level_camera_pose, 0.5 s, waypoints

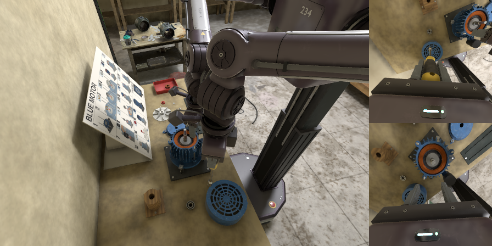R 26 550 456, 0 100 0, 41 0 91, 52. L 60 435 264, 1 100 1, 20 -1 98, 32. Base. Camera 821, -2 75 66, 100 3 0
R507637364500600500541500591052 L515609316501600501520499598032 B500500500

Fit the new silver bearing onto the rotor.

R507637364499600500541500591052 L515608316501600501520499598000 B532509552
